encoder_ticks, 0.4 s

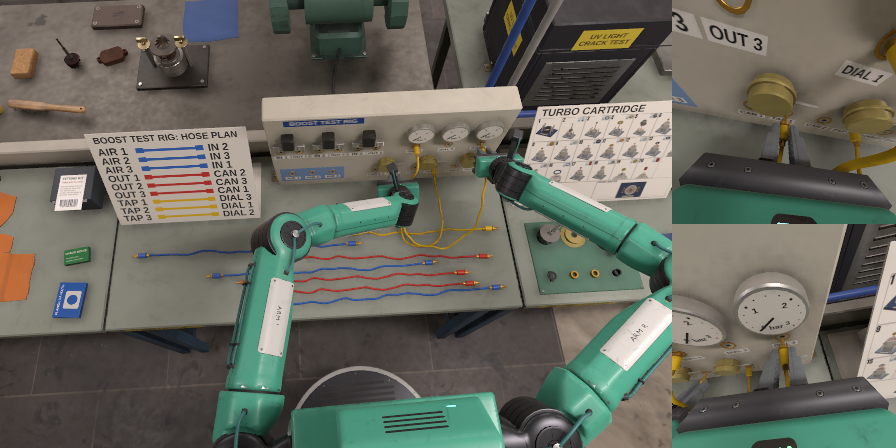R joints 103 56 -119 99 -134 41 -110, 749 -366 209, 76 -1 -65, -2 -100 0, 13. L joints 90 -9 -125 66 -135 51 -72, 755 -138 83, 76 -9 -65, -4 -100 9, 13. Torso joints 739. Base. Camera 152 86 1270, 37 -3 -93, -8 -100 0
3222,2686,698,3171,524,2519,798,13,3076,1950,624,2795,511,2625,1227,13,739,0,0,2048

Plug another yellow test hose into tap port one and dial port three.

3216,2666,700,3137,541,2506,784,0,3067,1943,625,2755,528,2605,1198,0,739,0,0,2048
